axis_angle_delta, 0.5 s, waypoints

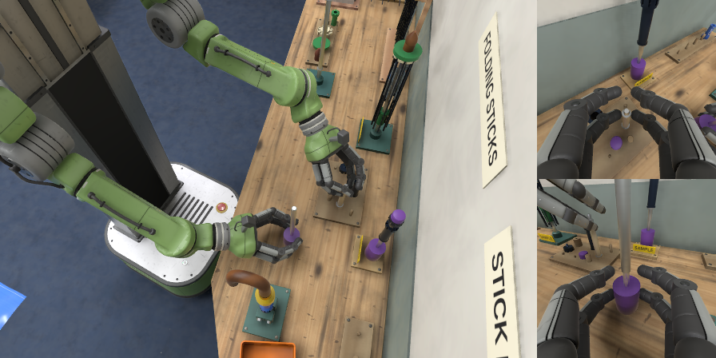R 519 -37 48, 76 57 -31, 61 -80 0, 29, tips 18 -23 147, 18 22 147, -18 23 146, -18 -23 147. L 588 100 107, 73 -31 -61, -39 -92 0, 11, tips 18 13 147, 18 -14 147, -18 -14 147, -18 14 147. Base. Camera 633 -322 832, -26 43 -87, 88 48 -2

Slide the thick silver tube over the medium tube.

right position: 0.0 0.0 -0.1; gripper: 2.9; thumb: 0.0 0.0 0.0; index: 0.0 0.0 0.0; middle: 0.0 -0.9 -0.3; ring: 0.0 0.9 -0.3
left position: 0.0 0.0 0.3; gripper: 0.0; thumb: 0.0 -0.7 -0.3; index: 0.0 1.1 -0.5; middle: 0.0 1.1 -0.4; ring: 0.0 -1.2 -0.4
